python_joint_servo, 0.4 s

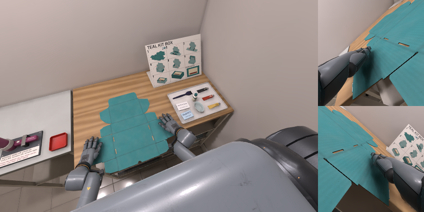R joints -27 11 -22 92 -21 -19 30, 399 -204 821, 17 2 -99, 98 9 17, 28, tips 58 103 74, 33 142 97, 6 154 100, -22 144 98. L joints -25 16 -19 93 -9 -19 20, 406 249 820, 17 -1 -99, -98 11 -17, 29, tips 58 -103 74, 33 -143 96, 6 -154 99, -22 -144 97. Torso joints 871. Base. Camera 115 -26 1613, 51 -20 -84, -36 -93 0
right.servo_j([-0.465, 0.198, -0.383, 1.613, -0.374, -0.335, 0.525])
right.gripper.move(0.028)
right.move_thumb(0.058, 0.103, 0.074)
right.move_index(0.033, 0.142, 0.097)
right.move_middle(0.006, 0.154, 0.100)
right.move_ring(-0.022, 0.144, 0.098)
left.servo_j([-0.440, 0.277, -0.332, 1.623, -0.149, -0.333, 0.355])
left.gripper.move(0.029)
left.move_thumb(0.058, -0.103, 0.074)
left.move_index(0.033, -0.143, 0.096)
left.move_middle(0.006, -0.154, 0.099)
left.move_ring(-0.022, -0.144, 0.097)
torso.move(0.871)
base.move(0.000, 0.000, 0.000)

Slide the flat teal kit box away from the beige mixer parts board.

right.servo_j([-0.565, 0.193, -0.385, 1.665, -0.403, -0.316, 0.519])
right.gripper.move(0.025)
right.move_index(0.033, 0.142, 0.098)
right.move_middle(0.006, 0.148, 0.107)
right.move_ring(-0.022, 0.142, 0.099)
left.servo_j([-0.537, 0.283, -0.335, 1.680, -0.166, -0.316, 0.349])
left.gripper.move(0.025)
left.move_index(0.033, -0.142, 0.097)
left.move_middle(0.006, -0.147, 0.107)
left.move_ring(-0.022, -0.143, 0.099)
